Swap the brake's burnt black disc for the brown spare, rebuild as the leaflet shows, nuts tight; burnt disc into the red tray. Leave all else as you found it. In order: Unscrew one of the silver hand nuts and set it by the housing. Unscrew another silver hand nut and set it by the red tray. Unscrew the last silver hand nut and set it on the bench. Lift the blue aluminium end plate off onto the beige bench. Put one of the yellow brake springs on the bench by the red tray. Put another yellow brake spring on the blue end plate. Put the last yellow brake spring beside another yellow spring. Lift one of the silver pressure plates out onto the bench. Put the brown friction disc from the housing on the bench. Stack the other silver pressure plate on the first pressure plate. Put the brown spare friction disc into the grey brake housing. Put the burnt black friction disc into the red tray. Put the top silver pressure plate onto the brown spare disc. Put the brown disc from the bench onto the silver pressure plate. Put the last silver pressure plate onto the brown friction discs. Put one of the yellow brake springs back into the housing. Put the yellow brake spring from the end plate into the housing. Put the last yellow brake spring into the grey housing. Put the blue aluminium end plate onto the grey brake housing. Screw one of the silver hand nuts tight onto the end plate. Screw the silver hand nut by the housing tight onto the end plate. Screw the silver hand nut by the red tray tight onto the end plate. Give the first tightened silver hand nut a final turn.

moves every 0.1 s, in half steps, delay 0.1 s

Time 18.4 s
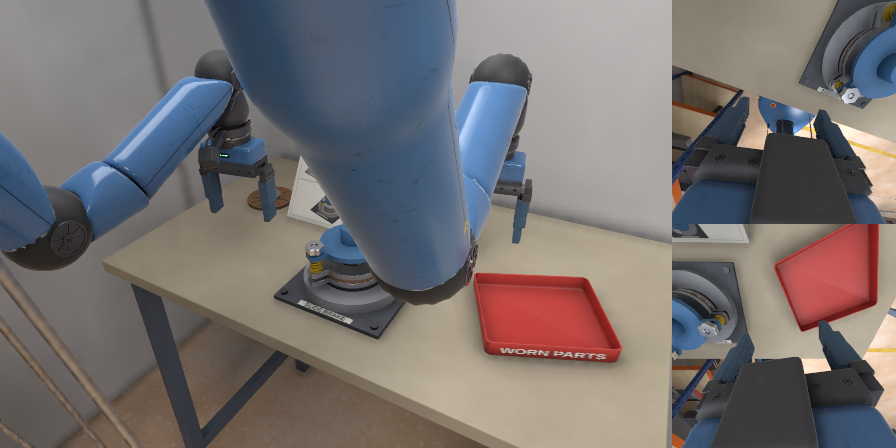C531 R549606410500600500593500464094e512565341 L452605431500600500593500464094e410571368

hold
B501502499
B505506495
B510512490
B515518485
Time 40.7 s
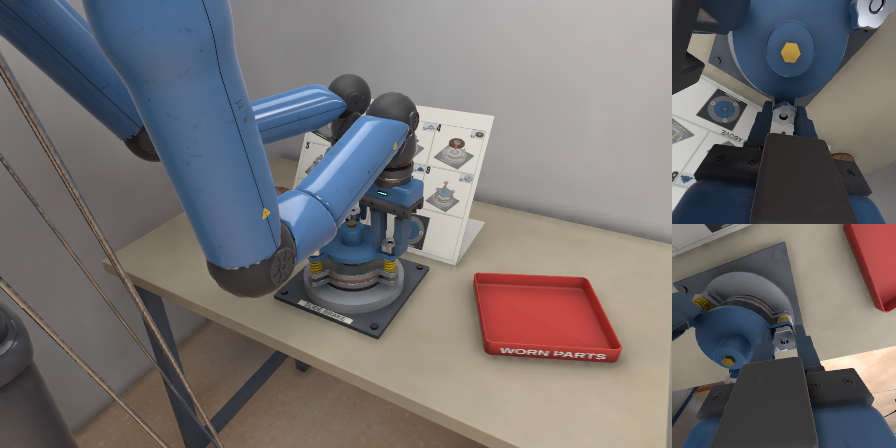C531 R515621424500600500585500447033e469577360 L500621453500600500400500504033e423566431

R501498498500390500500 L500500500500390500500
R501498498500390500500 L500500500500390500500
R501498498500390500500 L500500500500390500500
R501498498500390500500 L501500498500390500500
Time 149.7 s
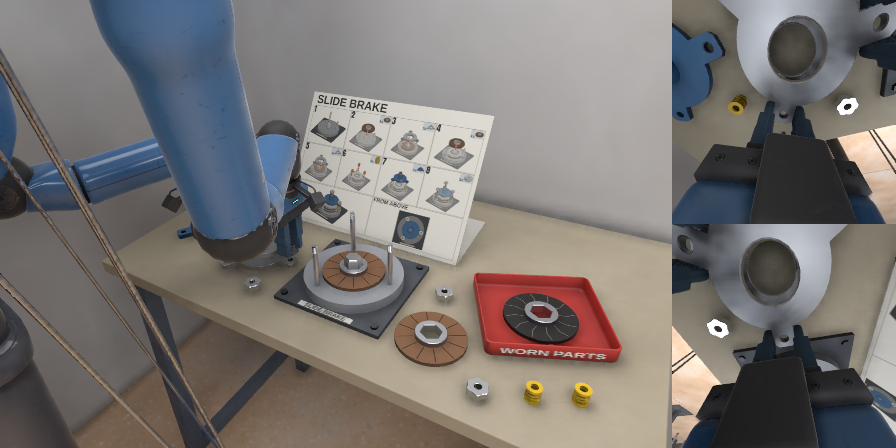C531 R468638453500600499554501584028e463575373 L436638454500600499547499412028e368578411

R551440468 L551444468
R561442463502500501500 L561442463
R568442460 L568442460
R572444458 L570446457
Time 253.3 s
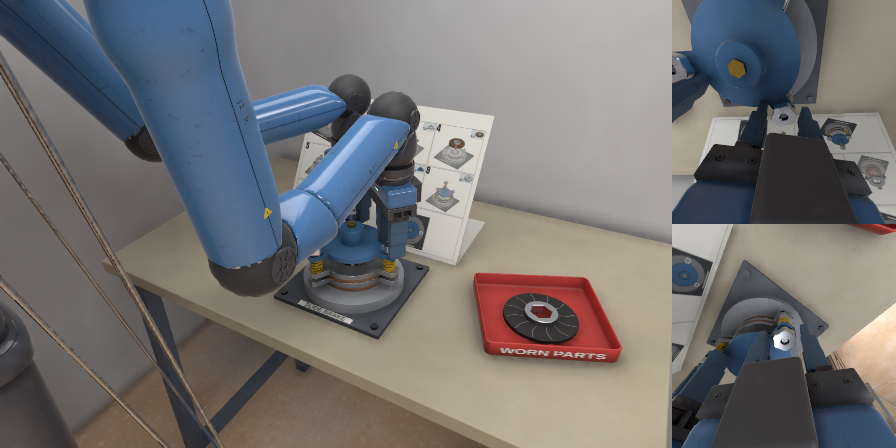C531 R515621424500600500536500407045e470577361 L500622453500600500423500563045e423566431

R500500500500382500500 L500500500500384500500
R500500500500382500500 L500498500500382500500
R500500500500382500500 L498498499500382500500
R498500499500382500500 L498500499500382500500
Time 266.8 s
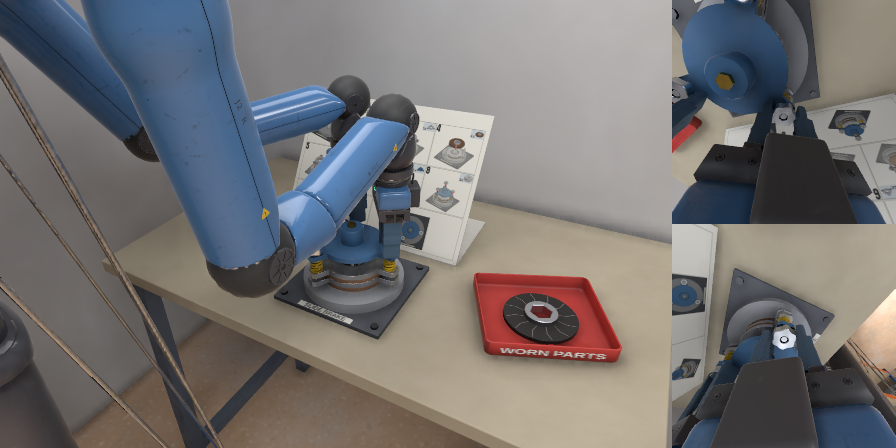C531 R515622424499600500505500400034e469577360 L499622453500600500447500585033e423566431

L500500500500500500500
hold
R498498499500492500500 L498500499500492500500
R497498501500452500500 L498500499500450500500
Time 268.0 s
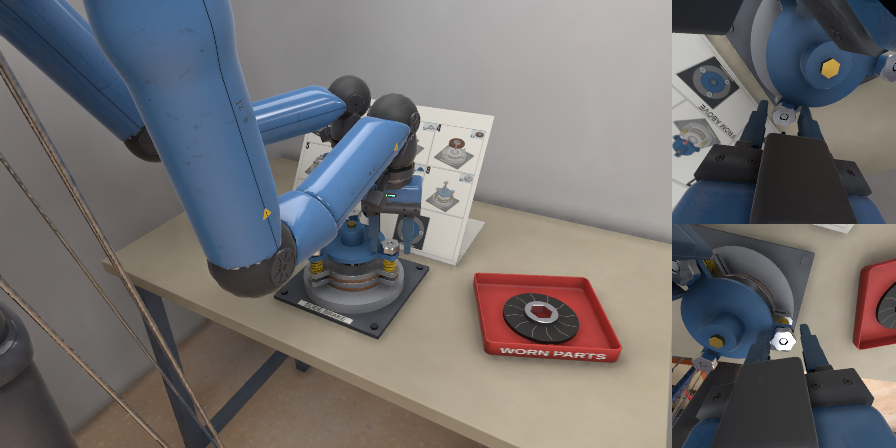C531 R515622424500600500600500492045e469577360 L500622453500600500409500458045e423566431

R500500500500384500500 L500500500499382502500
R500500500498384499500 L502498501500382500500
R500500500500386500460 L500500500500388500460
R500498500500408500460 L498500499500410500460
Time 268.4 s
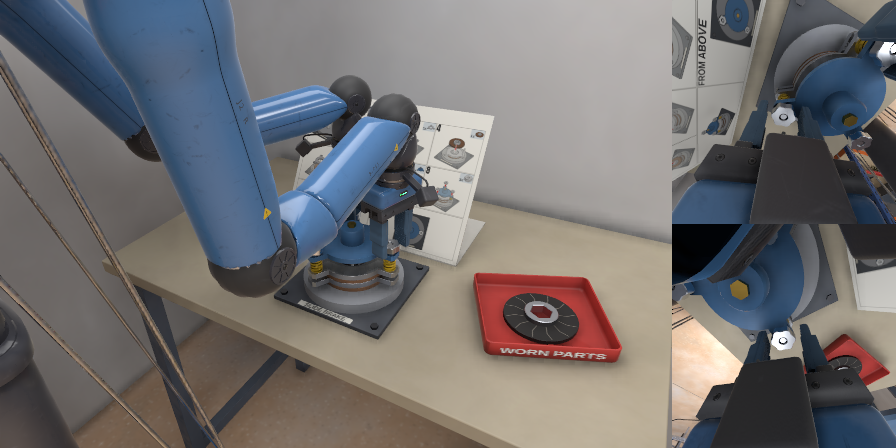C531 R515622424500600500569500572045e470577361 L500622453500600500476500403045e423566431

R500498500501436498460 L498500499500436500460
R500500500501466498463 L500500500500466500500
L500500500500490500460
hold
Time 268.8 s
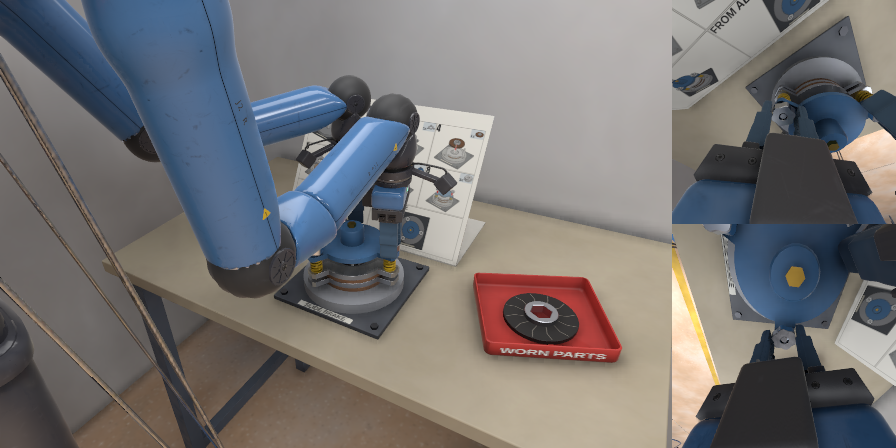C531 R515622424500600500525500597033e469577360 L500622453500600500526500404033e423566431

L500500500
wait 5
L500502500
hold
hold
R501500503500548500500 L500502500500546500500
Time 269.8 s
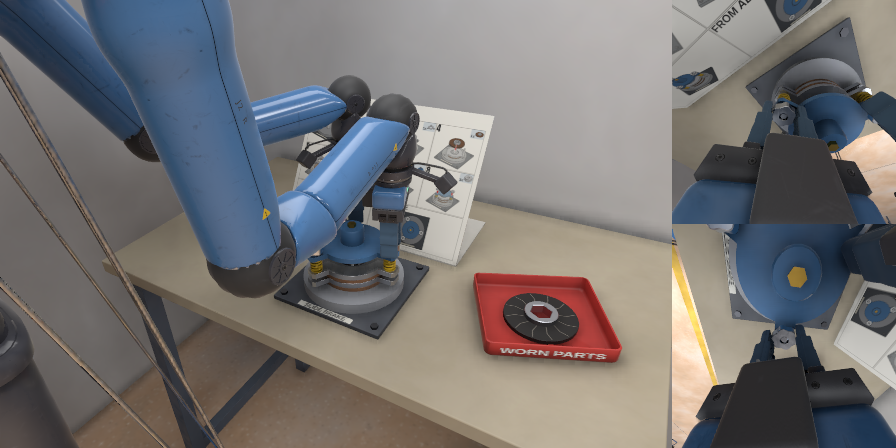C531 R515622424500600500524500597033e469577360 L500622453500600500526500404033e423566431

R501500503500594500500 L500502500500592500500
R501500503500608500500 L500502500500606500500
R501498503500610500500 L500502500500608500500
R501498503500610500500 L500502500500608500500
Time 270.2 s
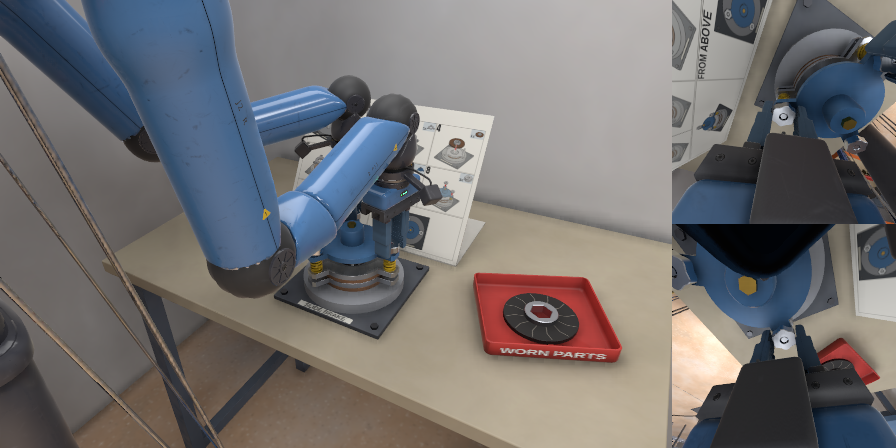C531 R515622424500600500577500563033e469577360 L500622453500600500463500407033e423566431

R502498504500612500500 L500502500500608500500
R502498504500612500500 L500502500500610500500
R502498504500612500500 L500500500500610500500
R502498504501612498500 L500500500500610500500
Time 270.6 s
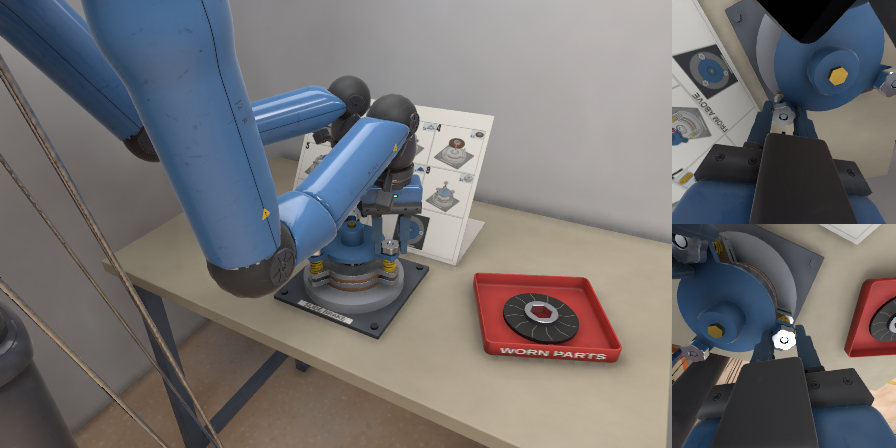C531 R515622424500600499599500486033e469577360 L500622453500600500407500465033e423566431

R502498504501612498500 L500500500500610500500
R502498501500614500500 L500500500500610500500
R502498501500612500500 L500500500500610500500
R502498501500612500500 L502500501500612500500
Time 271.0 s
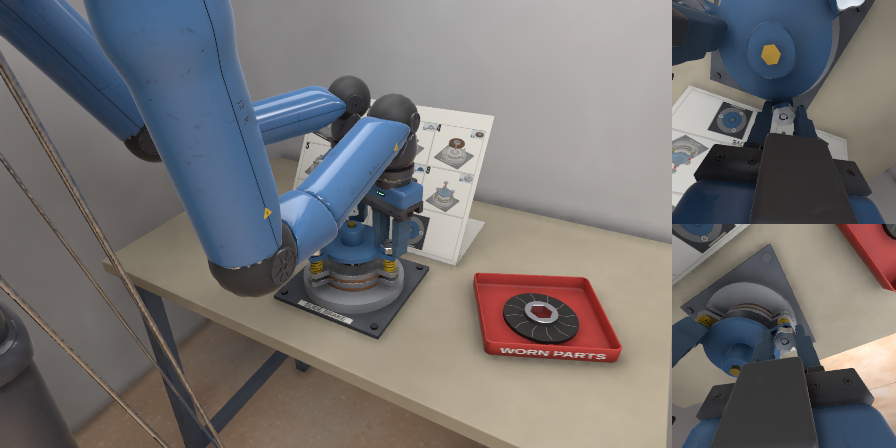C531 R515622424500600500557500418033e470577361 L500622453500600500410500544033e423566431

R500498500501606498500 L502500501500604500500
R499498502501568498500 L500500500500566500500
hold
hold
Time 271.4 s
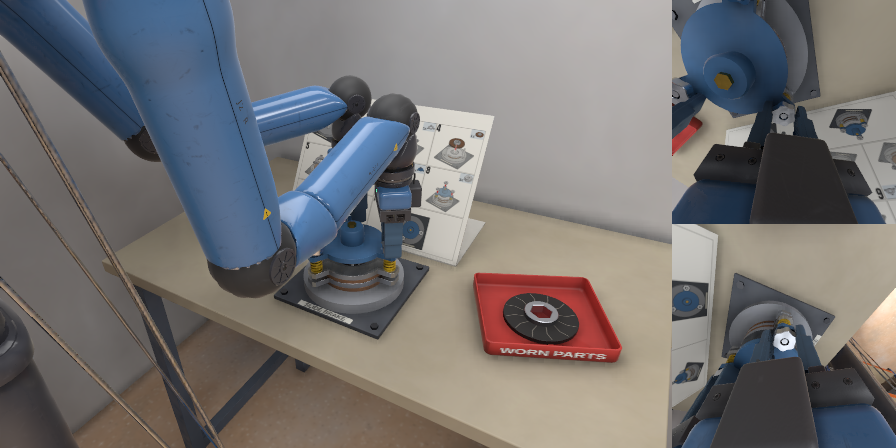C531 R516622424500600500500500400033e469577360 L500622453500600500449500586033e423566431

hold
R499500502500502500512 L500500500500504500513
hold
hold
hold
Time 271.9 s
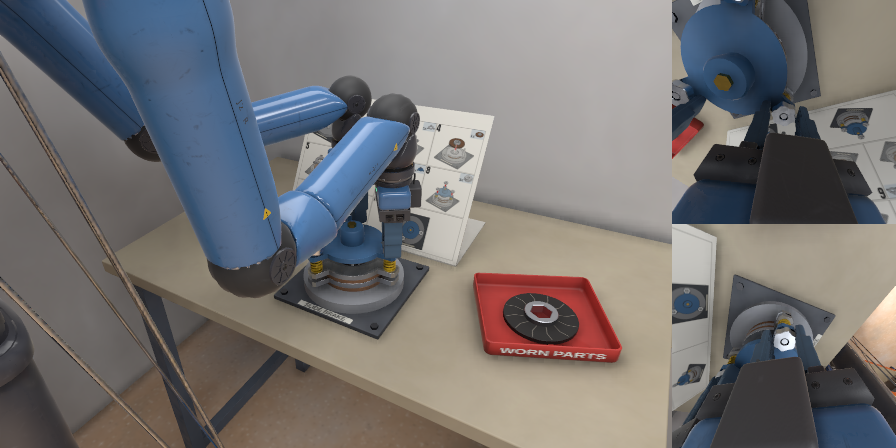C531 R516622424500600500499500400034e469577360 L500622453500600500450500587044e423566431

hold
hold
L500490500
L498472499
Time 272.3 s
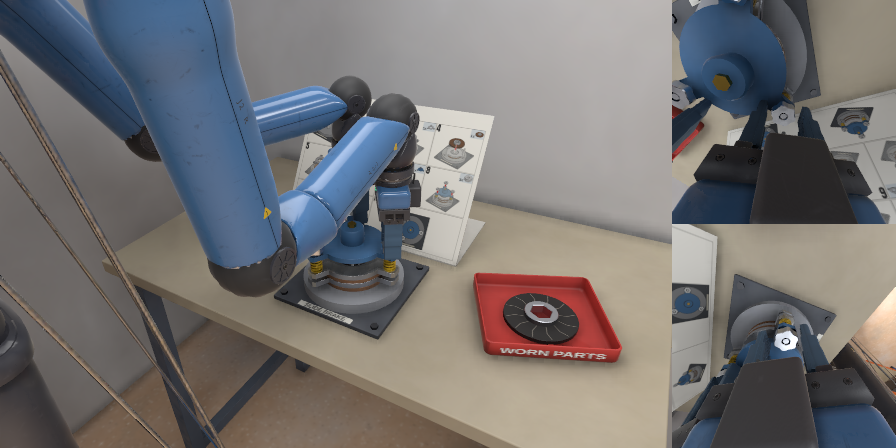C531 R515622424500600500499500400045e469577361 L500622453500600500451500587045e423566431

R498488499 L500458500501500498540
R498468499 L500454500500500500540
R490454501500488500500 L493458500500486500540
R476452501500468500500 L480468502500462500540
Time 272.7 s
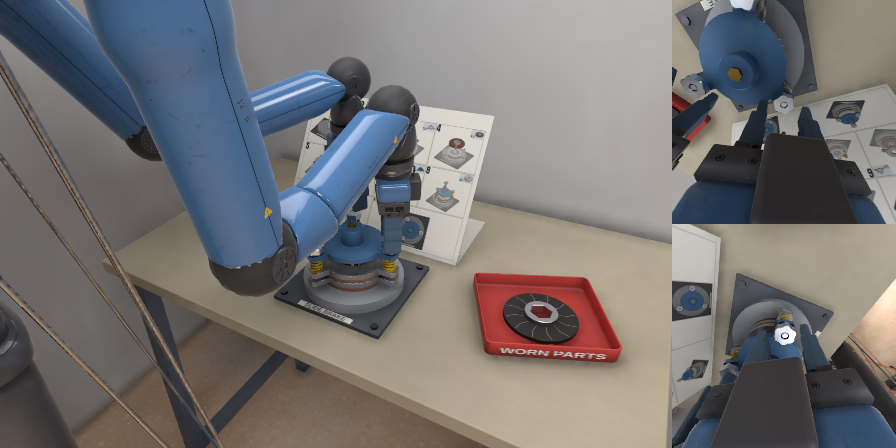C531 R515618424500600500500500400045e470577361 L500613453500600500450500587045e423565431

R447464502499450502500 L459480505500440500540
R413488502499436502500 L437488506500424500539
R394502504500430500500 L416498506499412502500
R387504502500428500500 L402502509499404502500
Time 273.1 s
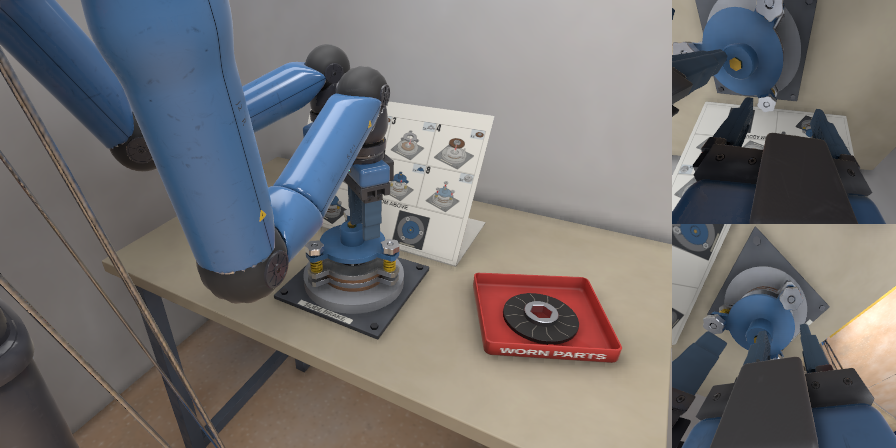C531 R501612425500600500540500409045e467578359 L489609454500600500415500552091e417569430

R405510501500434500500 L399506510500402500500
R435524502499444502500 L399510510500402500500
R466536502501462503500 L401512511499402502500
R487540501501482503500 L401512511499400502500
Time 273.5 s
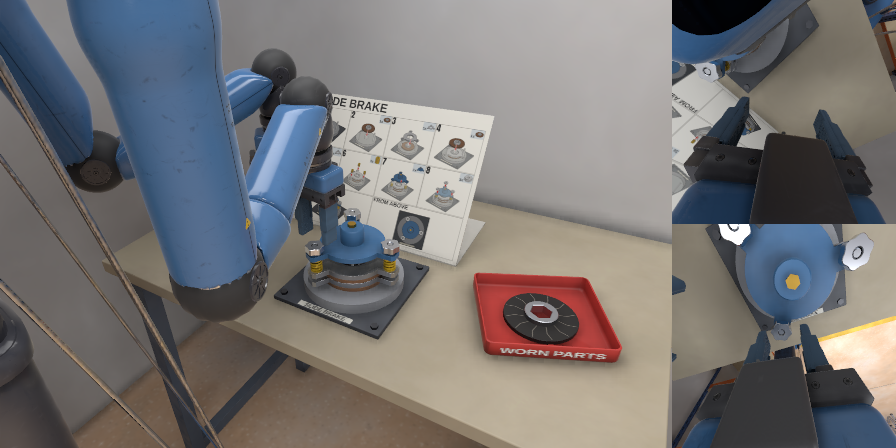C531 R483616426501600500577499436045e462578352 L467611457501600500402501480094e399576427

R497532501 L406510510501404503500
R500518500 L412508508501410503500
R500508500 L427506506499418502500
L452504505500430500500
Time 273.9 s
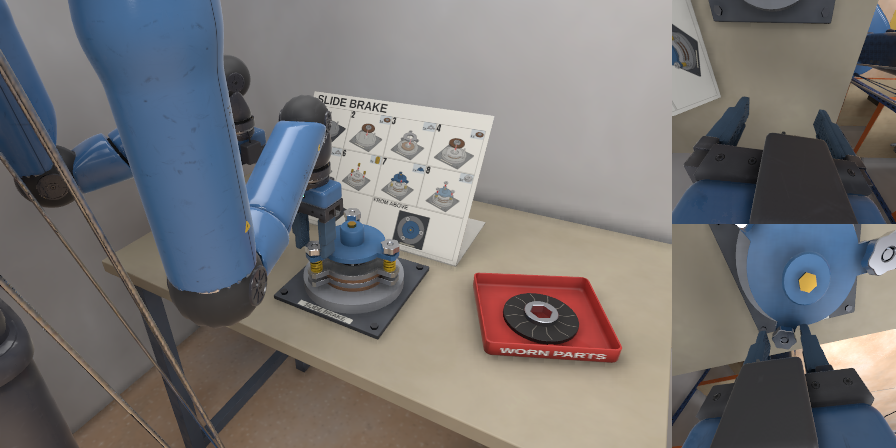C531 R482622426500600500580500440045e462578350 L447613459500600500439500421094e383578420

R500500500 L475504503500452500500
L490502501499478502500
L500500500
hold
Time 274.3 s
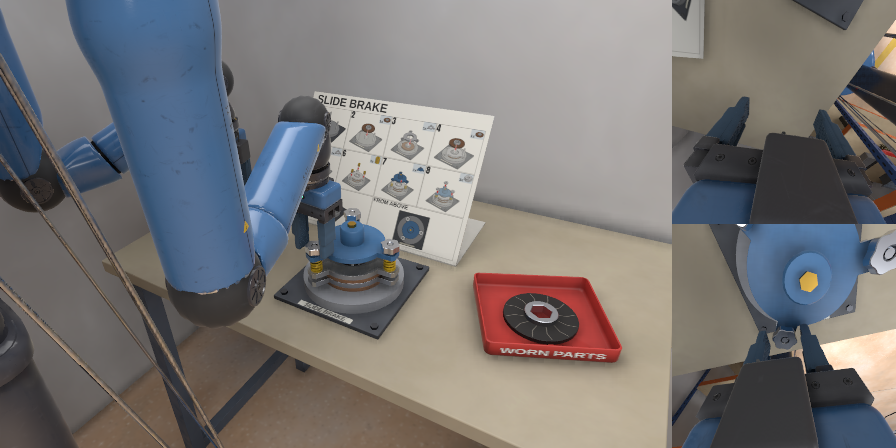C531 R482622426500600500580500440045e462578350 L441613459500600500465500406094e378578417

hold
hold
R498500499
hold
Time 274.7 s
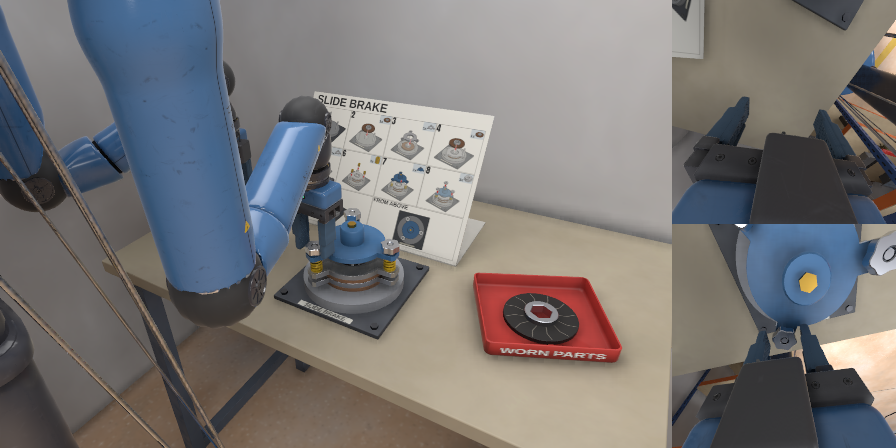C531 R482622426500600500580500440045e462578350 L442613459500600500465499406094e378578418

hold
hold
R499502497
R499504497500500500460
R498502499500500500460
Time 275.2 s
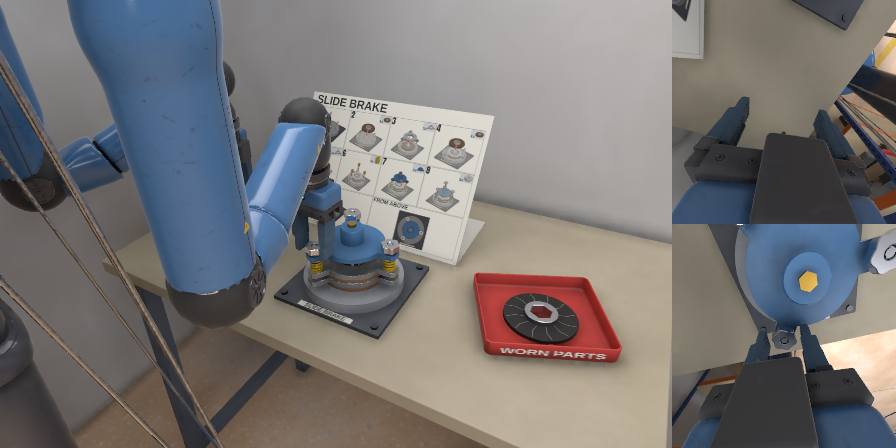C531 R482622425500600500580500440045e462578350 L442613459500600500465499406094e378578418

R498500499500500500460
R500500500
R500500500500500500461
hold
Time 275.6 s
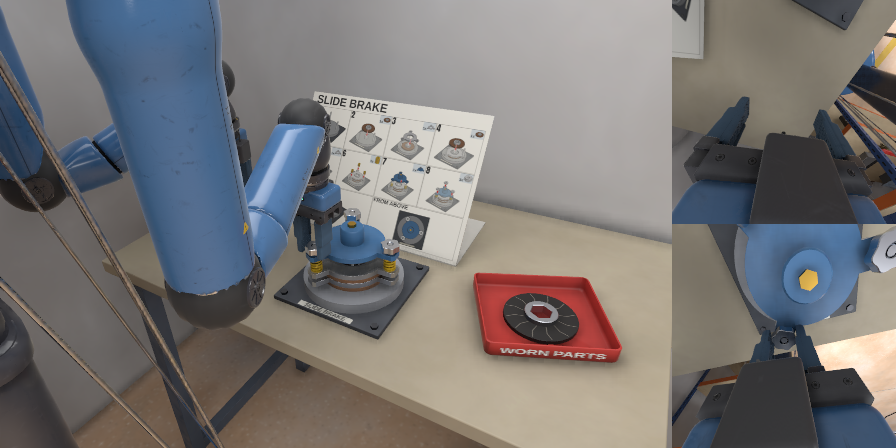C531 R482622425500600500580500440033e461578350 L442613459500600500465500406094e378578418

R500500500500506500500
R500500500500540500500
R500500500500578500500
R500500500500594500500
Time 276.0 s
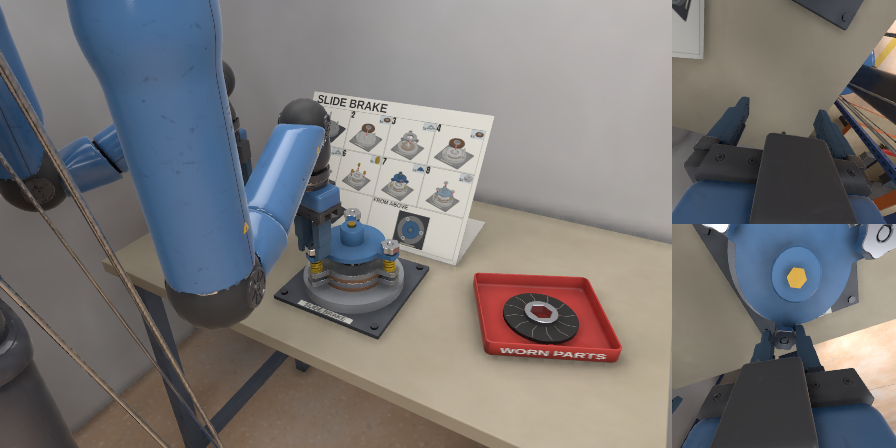C531 R482622425500600500565500424033e461578350 L442613459500600500465499406094e378578418

R500500500500598500500
R500500500500598500500
R500500500500598500500
R500500500500598500500
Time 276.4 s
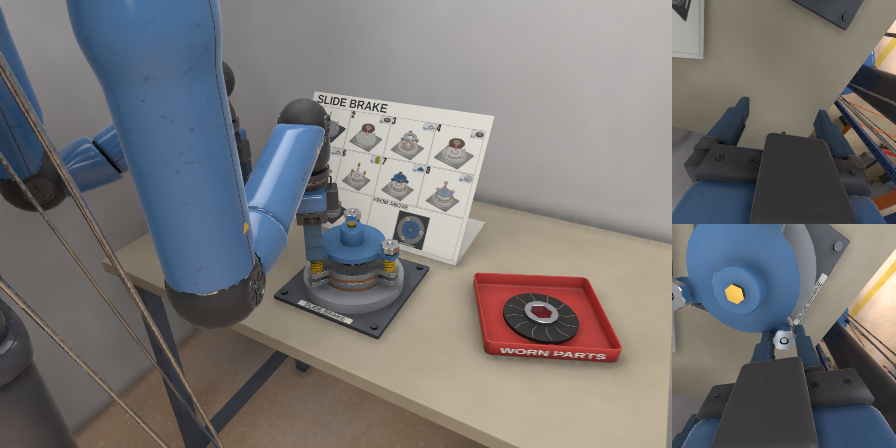C531 R482623425500600500499500400032e462578350 L442613459500600500465499406094e378578418

R501500498500598500500
R501500498500600500500
R501500498500594500500
R499500497500560500500
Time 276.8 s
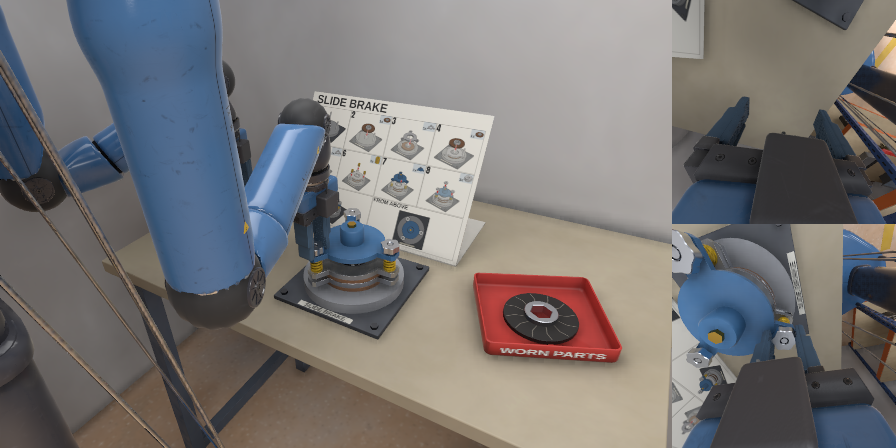C531 R482623425500600500433500426033e461578350 L442613459500600499465499406094e378578418

hold
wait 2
R498500499500502500512
hold
hold
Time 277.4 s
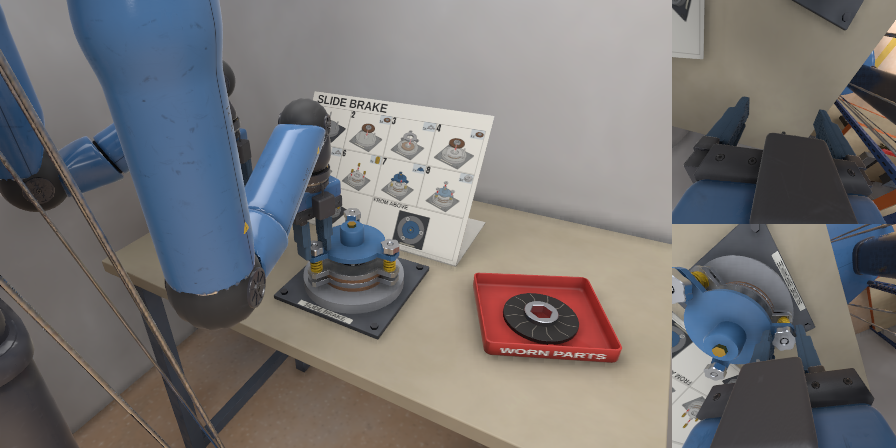C531 R482623425500600500421500438033e461578349 L442613459500600499465499406094e378578418

hold
hold
hold
R500490500
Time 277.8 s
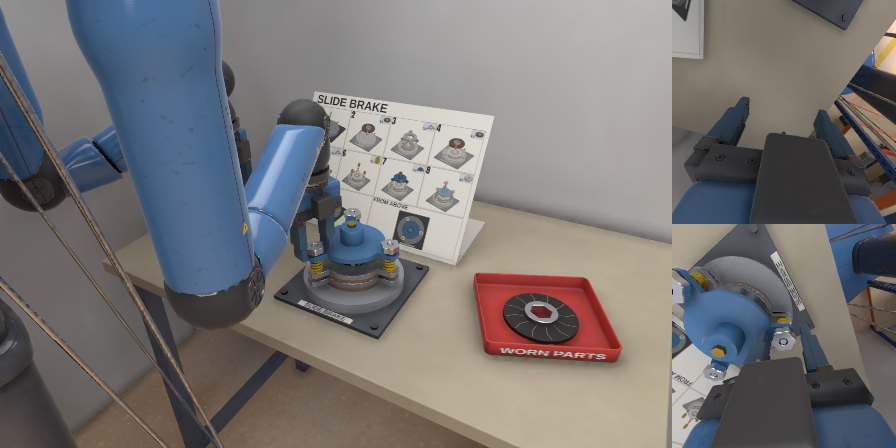C531 R482623425500600500421500439045e461578349 L442613459500600500465500406094e378578418

R500472500
R502460501500500500540
R500456500500500500540
R506466494500490500540
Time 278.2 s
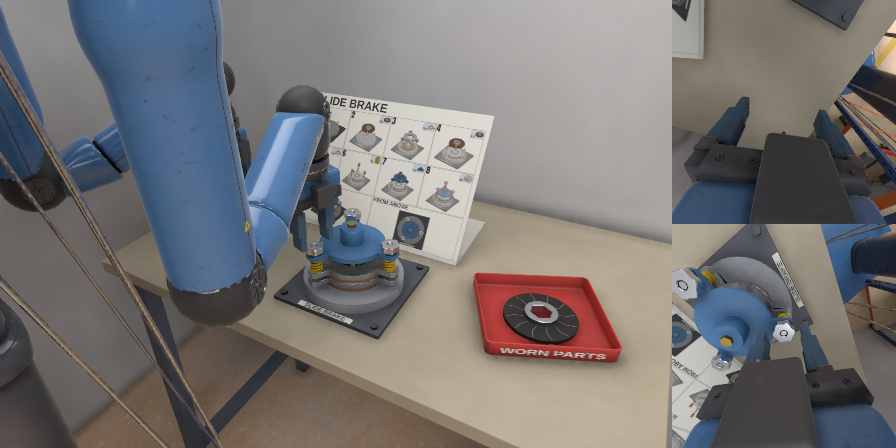C531 R482616425500600500421500439045e462578350 L442613459500600500465499406094e378578418

R517484487500470500540
R535498470498452499540
R556500452498440499529
R573500440500432500500
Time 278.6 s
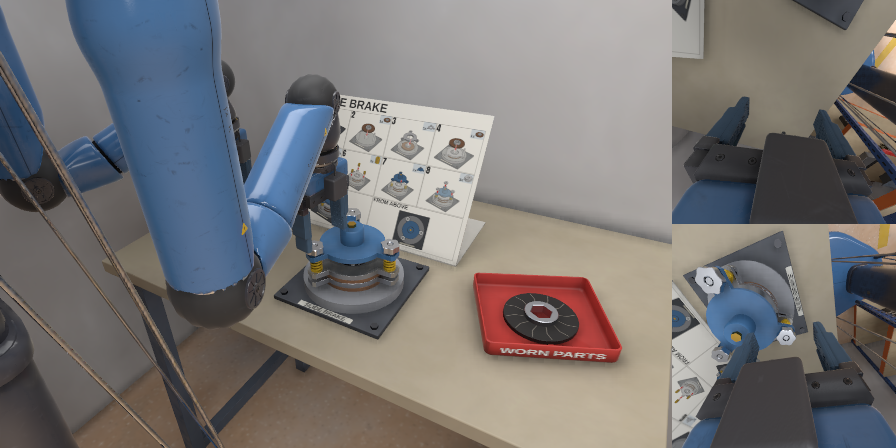C531 R488613421500600500440500420085e462578350 L442613459500600499465499406094e378578418

R582500434500428500500
R584500430500426500500
R585500428498426499500
R585500428499426497500
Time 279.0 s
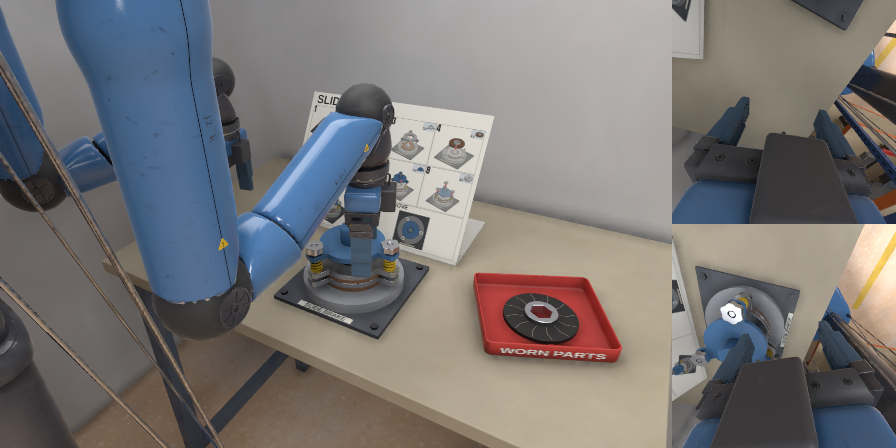C531 R506613406499600501491501400094e459578346 L442613459500600500465500406094e378578418

R587502430499424497500
R586502431499426497500
R581500435498428499500
R570500442497432498500
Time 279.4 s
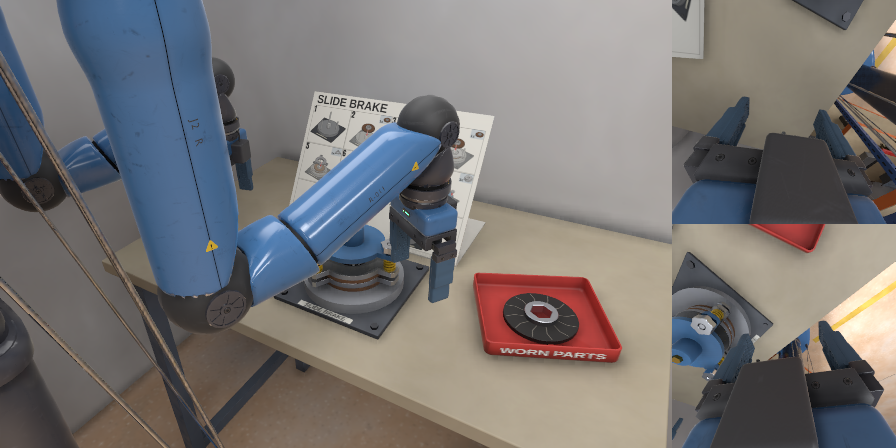C531 R524613390499600501546501411094e460578348 L442613459500600499465499406094e378578418

R550500458498442496500
R530500474499456497500
R515500488498478499500
R504500498498494499500
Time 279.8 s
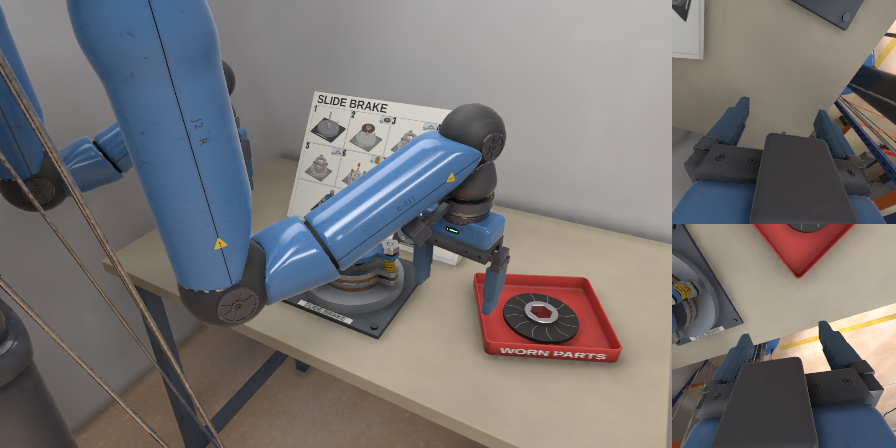C531 R534614382500600500576500435094e464578350 L442613459500600500465499406094e378578418

hold
hold
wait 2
R502500501
hold
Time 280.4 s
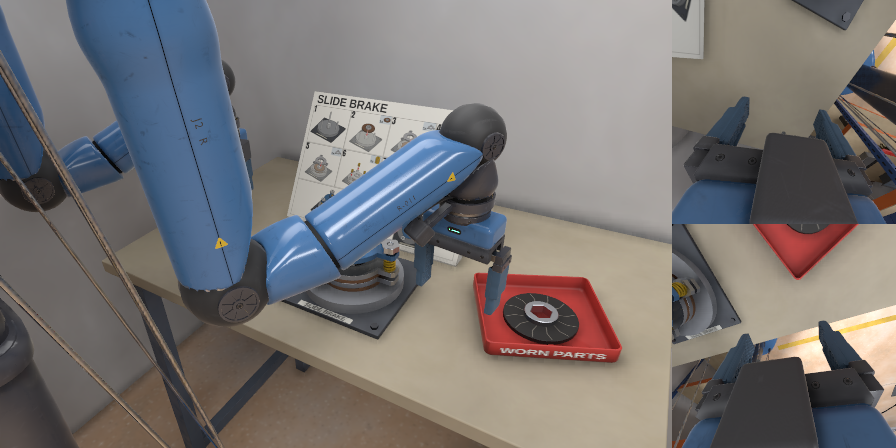C531 R534614382500600500577500436094e464578350 L442613459500600500465499406094e378578418

hold
hold
hold
hold
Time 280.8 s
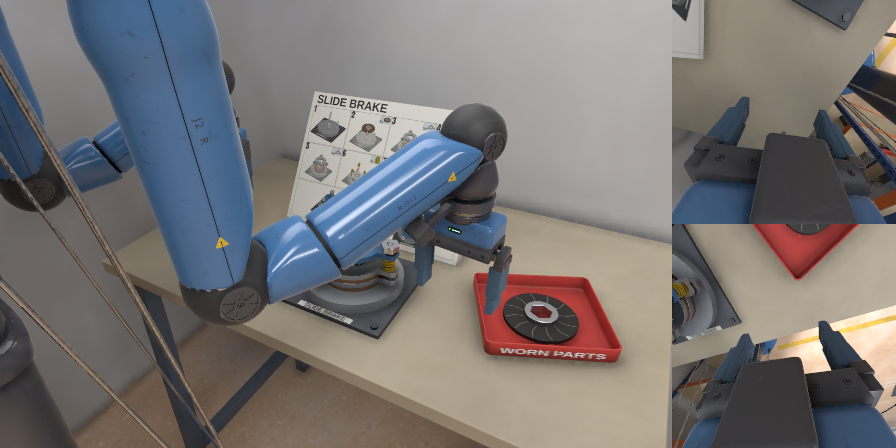C531 R534614383500600500577500436094e464578351 L442613459500600500465499406094e378578418

hold
hold
hold
hold
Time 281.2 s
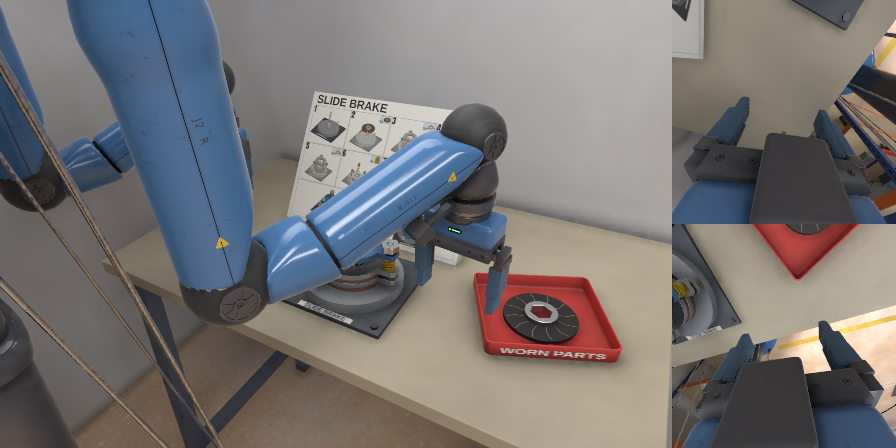C531 R534614383500600500577500436094e464578351 L442613459500600500465499406094e378578418

done
